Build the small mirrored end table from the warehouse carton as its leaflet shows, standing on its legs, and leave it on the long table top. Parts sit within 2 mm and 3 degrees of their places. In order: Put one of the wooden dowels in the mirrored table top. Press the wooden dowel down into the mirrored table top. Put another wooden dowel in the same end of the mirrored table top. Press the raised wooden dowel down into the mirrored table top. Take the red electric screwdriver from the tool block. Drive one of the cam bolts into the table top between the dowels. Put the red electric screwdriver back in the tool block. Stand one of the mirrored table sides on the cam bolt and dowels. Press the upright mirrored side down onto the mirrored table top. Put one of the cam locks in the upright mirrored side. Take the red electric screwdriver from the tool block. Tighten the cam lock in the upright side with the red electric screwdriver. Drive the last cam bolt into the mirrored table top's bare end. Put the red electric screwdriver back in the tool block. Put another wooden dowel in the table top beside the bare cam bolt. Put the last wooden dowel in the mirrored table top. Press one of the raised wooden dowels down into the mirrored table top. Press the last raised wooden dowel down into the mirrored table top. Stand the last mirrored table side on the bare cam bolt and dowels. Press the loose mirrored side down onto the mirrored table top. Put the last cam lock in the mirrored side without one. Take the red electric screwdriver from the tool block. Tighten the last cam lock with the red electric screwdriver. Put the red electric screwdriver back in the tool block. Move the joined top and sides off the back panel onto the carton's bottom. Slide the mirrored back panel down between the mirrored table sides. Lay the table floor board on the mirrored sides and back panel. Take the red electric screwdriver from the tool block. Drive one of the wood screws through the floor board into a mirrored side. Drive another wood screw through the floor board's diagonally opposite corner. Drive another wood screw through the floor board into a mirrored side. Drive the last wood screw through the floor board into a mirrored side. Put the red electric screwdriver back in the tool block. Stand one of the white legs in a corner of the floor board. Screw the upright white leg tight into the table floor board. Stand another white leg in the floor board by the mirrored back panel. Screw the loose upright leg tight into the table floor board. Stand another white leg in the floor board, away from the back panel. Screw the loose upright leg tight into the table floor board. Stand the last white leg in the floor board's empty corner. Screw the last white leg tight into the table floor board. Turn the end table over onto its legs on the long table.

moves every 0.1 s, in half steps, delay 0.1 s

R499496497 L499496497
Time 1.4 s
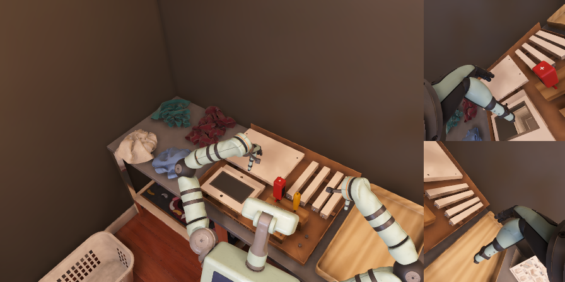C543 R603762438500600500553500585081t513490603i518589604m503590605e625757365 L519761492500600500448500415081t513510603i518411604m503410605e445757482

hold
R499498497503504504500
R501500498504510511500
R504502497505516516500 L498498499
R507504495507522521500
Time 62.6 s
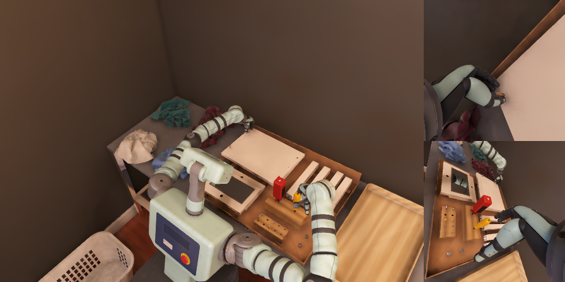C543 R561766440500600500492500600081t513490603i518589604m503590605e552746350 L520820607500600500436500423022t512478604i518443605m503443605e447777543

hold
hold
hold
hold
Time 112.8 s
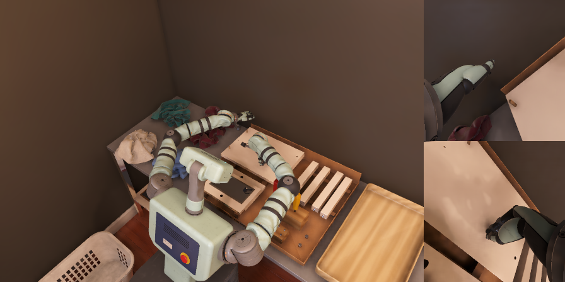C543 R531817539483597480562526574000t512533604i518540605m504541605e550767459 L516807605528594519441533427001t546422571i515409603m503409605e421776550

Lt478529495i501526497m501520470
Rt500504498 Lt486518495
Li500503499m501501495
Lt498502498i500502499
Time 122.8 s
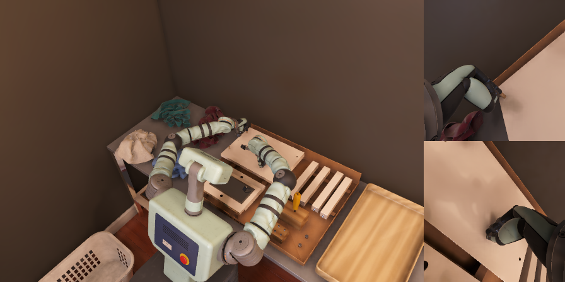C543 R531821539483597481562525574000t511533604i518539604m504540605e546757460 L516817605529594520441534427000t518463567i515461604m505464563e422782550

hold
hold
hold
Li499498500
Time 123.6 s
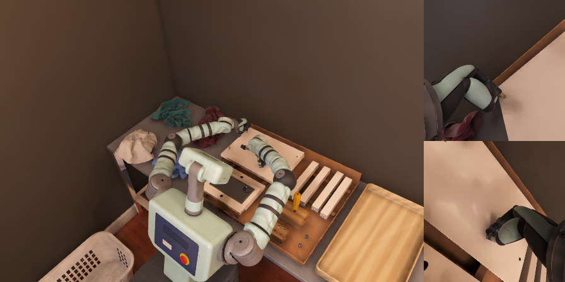C543 R531821539483597481562525574000t511533604i518539604m504540605e546757460 L516818605529594520441534427000t518463567i515461604m505464563e422782550

hold
Li499497500
hold
hold
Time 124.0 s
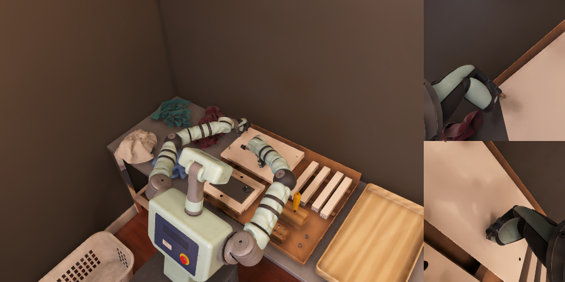C543 R531821539483597481562525574000t511533604i518539605m504541605e546757460 L516817605529594520441534427000t518463567i515461604m505464563e422782550

Rt501503499 Li499496500
Li499496500
Li499496500
Ri501502500 Li499496500
R503500499t500496501i501509502m500507502 L500518500i499495501
R503494499t500476503i503528504m499527504 L500514500i499495501
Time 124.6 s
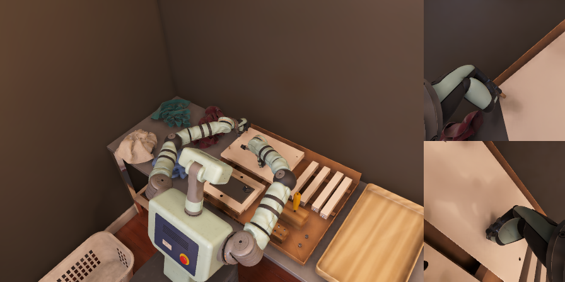C543 R531821539483597481562525574000t511533604i518539605m504541605e546757460 L516817605529594520441534427000t518463567i515461604m505464563e422782550

R500480500t500459500i502545501m499542502 L502504501i499494501
R500466500t501460497i502542499m500542499 L502494501i499494501
R500446500t501475496i498534494m501534496 L501478498502502501500i498493501
R500426496i498516495m501516496 L499460493i498493501
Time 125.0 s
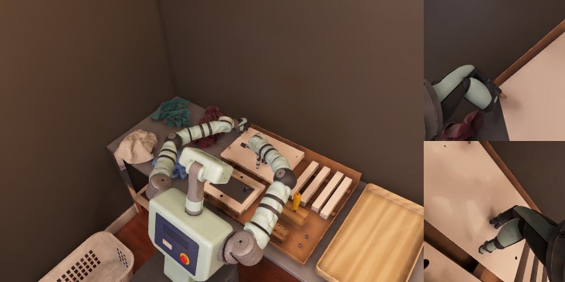C543 R531817539483597481562526574064t511499606i520575608m503577608e546755459 L517817605528594519441533427000t518463567i514460604m505464563e422782550

R504418484500498500500i498506498m500504499 L495452473504504500500i499498500e492474503
R512420470500496500500t501499500e506458479 L492456449510506503500i500501500
R524432452503492499500m500498501e527462460 L493472425515512505500i500502500
R536442433503490499500e547468441 L492484404521516508500
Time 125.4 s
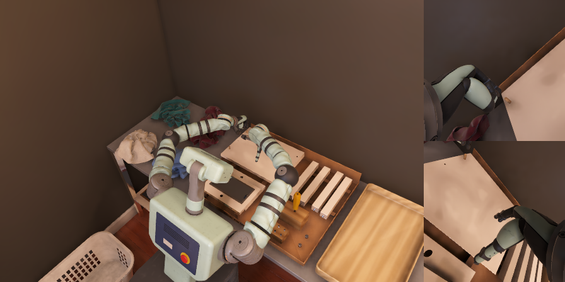C543 R533799536484597481561525575081t512488603i518590604m503591605e549743452 L516808598528593524437537431000t518463567i514459605m505464563e416776550

R544452421503488499500t500501500i499499500 L493492392524520510500
R547456414503486499500 L496494386525522508500
R546456411503486499500 L499496386527522509500
R546456411503486499500 L501496386527522509500
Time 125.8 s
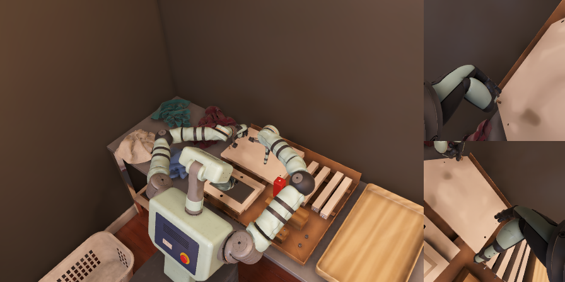C543 R541789521487598483555522581081t513489603i518589604m504590605e558738438 L514806579527589536427543447000t518463567i514460605m505464563e410775550

R545456409503484499500 L502494387526522511500
R544458408503484499500 L502494387528522512500
R544458408503484499500 L505494386530522511500
R542458407503482499500 L507494387530524511500e547506501
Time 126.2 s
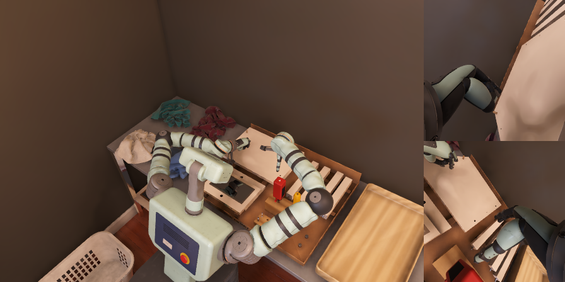C543 R551780501490598485545518587081t513489603i517589604m504590605e567737416 L515804555528582550417547469000t518463567i514460605m505464563e412776550

R538462405503480499500 L509494388530524511500e556504499
R536464404504480500500 L510494389530524511500e567510495
R531464402505478498500 L510492389530524511500e574510490
R524468398505476498500 L510494389530524511500e581508485
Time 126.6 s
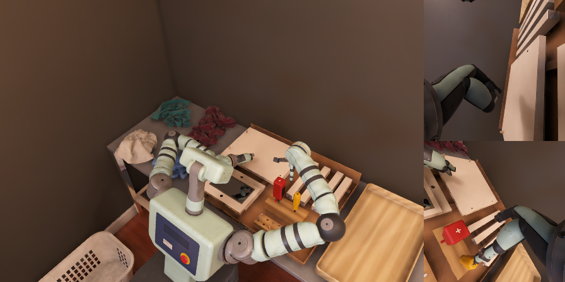C543 R560771481493599489532513594081t513489603i517589604m504590605e571740393 L517803531532571563411544496000t518463567i514460605m505464563e424778550

R516472396505474498500 L512494390531524509500e589506477
R507480396508470497500 L514494391533526510500e591504469
R497488398508468497500 L515492394532526512500e593500461
R488494403508468497500 L517492394533526510500e592494454
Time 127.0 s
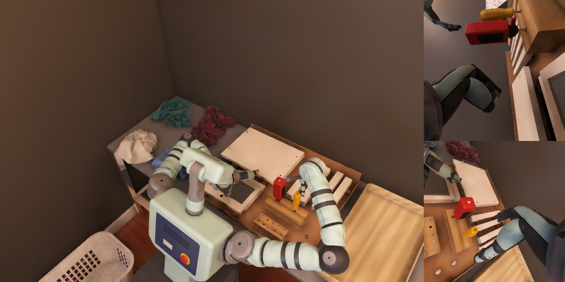C543 R564766459497600494513506599081t513489603i517589604m504590605e567747369 L520802507540557572409535523000t518463567i514460605m505464563e444779545

R485498423505474498500 L518494395533526510500e589490446
R486498446503480499500 L522492397535526511500e584480439
R491498473503488499500 L527492404535528511500e571470437
R495498491 L531494410534528512500e562464439
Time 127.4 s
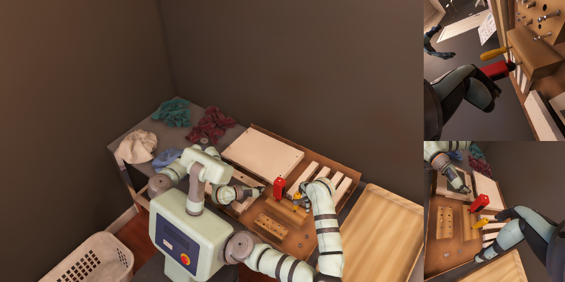C543 R562766442500600500493500600081t513489603i517589604m504590605e560754354 L526800484551541576414518548000t518463567i514460605m505464563e464777532

L526494430527522509500e545466451
R497498501 L519494453517516506500
L510494476510510503500
hold
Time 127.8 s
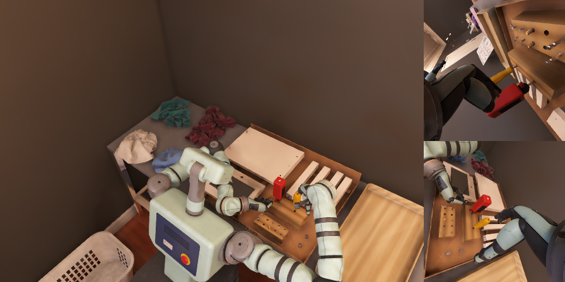C543 R562766440500600500491500600081t513489603i517589604m504590605e559754352 L533798468560529574422500563000t518463567i514460605m505464563e475770521

L498498499
hold
hold
hold
hold
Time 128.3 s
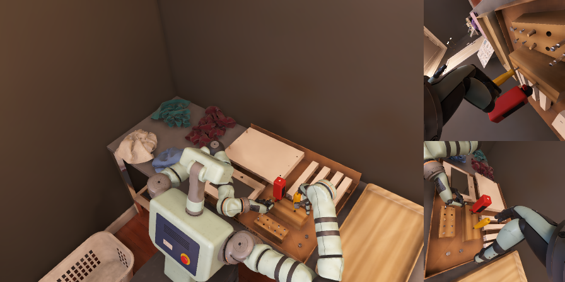C543 R562766440500600500491500600081t513489603i517589604m504590605e559754352 L533799467562528573424499565000t518463567i514460605m505464563e475770520

hold
R495496502 L494498504
hold
R495498502
hold
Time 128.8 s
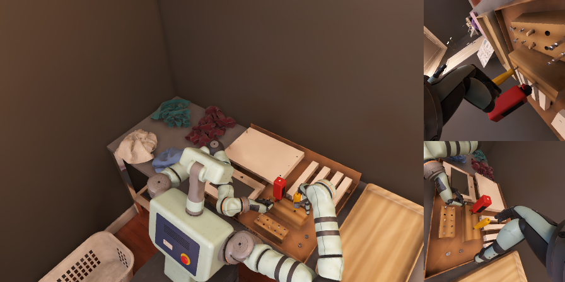C543 R561766441500600500491500600081t513489603i517589604m504590605e559754353 L533799468562528573424499565000t518463567i514460605m505464563e475770521

hold
hold
Lt500500503i500497501m500500501
Lt499503517i499484504m499499511
Lt497518533i500467503m498487530
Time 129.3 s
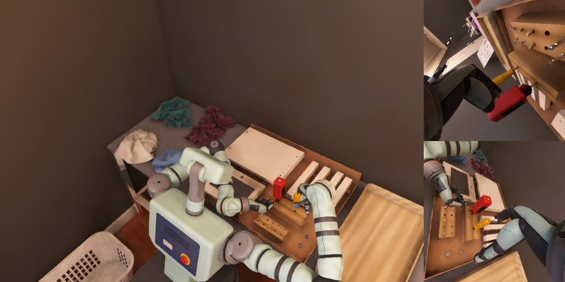C543 R561766441500600500491500600081t513489603i517589604m504590605e559754353 L533799468562528573424499565000t518463572i514455606m505464565e475770521

Lt496538533i502459499m498460539
Lt496542520i504466496m499450530
Lt498533505m500463513
Lt499517498m500479501
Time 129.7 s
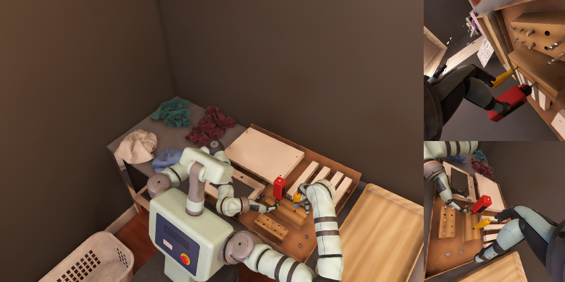C543 R561766441500600500491500600081t513489603i517589604m504590605e559754353 L533799468562528573424499565066t514499605i516418606m503424605e475770521

hold
hold
Lm500498500
hold
hold
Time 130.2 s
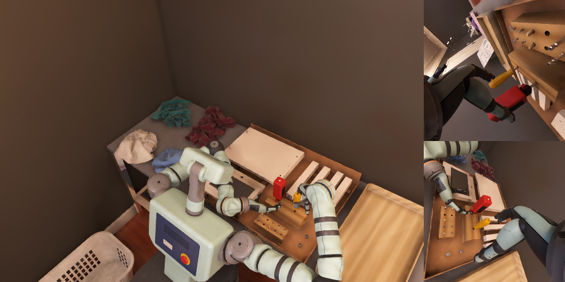C543 R561766441500600500491500600081t513489603i517589604m504590605e559754353 L533799468562528573424499565081t513510603i517414605m503410605e475770521

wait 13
L503496504t500493501i500503500m500505500
L508494511
L512492517t500494501i500502500m500505500
L517492520m500504500
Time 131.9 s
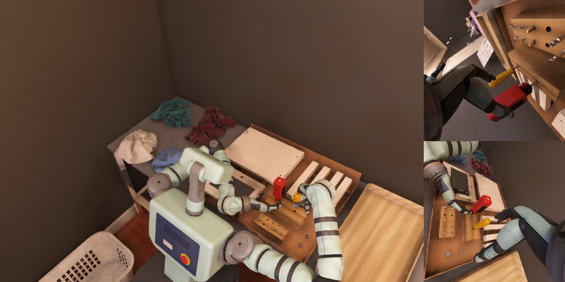C543 R561766441500600500491500600081t513489603i517589604m504590605e559754353 L534798469562528573424499565075t513505604i517419607m503414605e474769522

L516492517
L509494513501498498500i501497498m500502500
Lt500494501m500502500
Lt500500501i500494498m500501500
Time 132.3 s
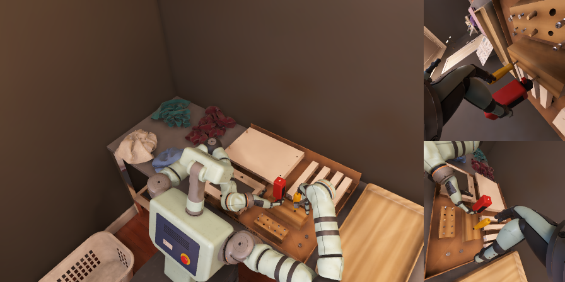C543 R561766441500600500491500600081t513489603i517589604m504590605e559754353 L538797473561527574423499564071t513503604i517421607m503418605e472768524

Lt500501500i500497498
Li500497498
L498496499
Li500497498
Li500497498
Lt500496500i500494498m500501500
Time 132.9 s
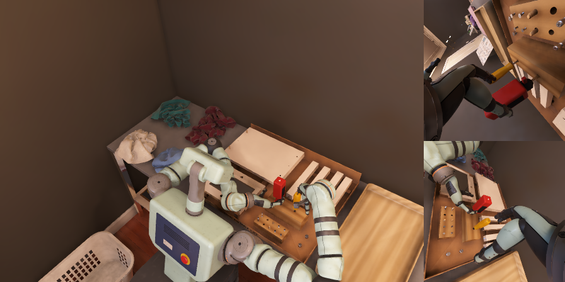C543 R561766441500600500491500600081t513489603i517589604m504590605e559754353 L538797473561527574423500564071t513503604i517421607m503418605e472768524

Lt500486501i500501500m500505500
Lt501476500i500508501m500508500
Lt500504499i501498498m500498500
Lt500512499
L499498502
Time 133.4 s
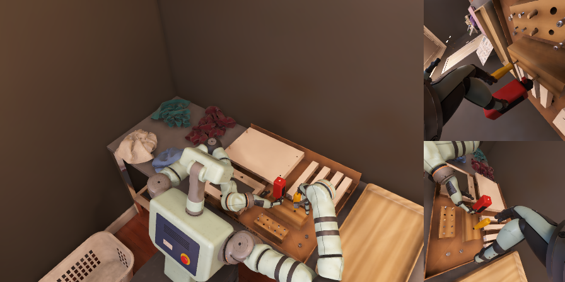C543 R561766441500600500491500600081t513489603i517589604m504590605e559754353 L538797473561527574423500564050t513488605i517427608m503424605e472768524

L505502509m500498500
L513504520i500498500e489494513
L522508531498502499500e484492514
L531512537
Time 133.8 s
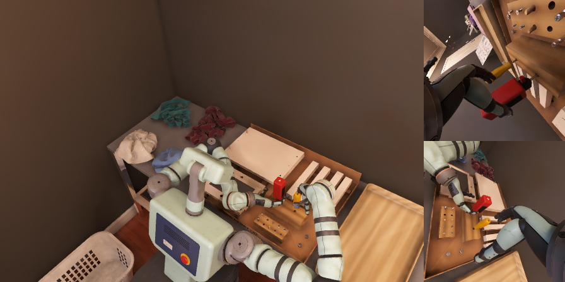C543 R561766441500600500491500600081t513489603i517589604m504590605e559754353 L540798475561527574423500564072t513503604i518419605m503418605e471767525

L530512539
L527510536
L522508529
L516506521
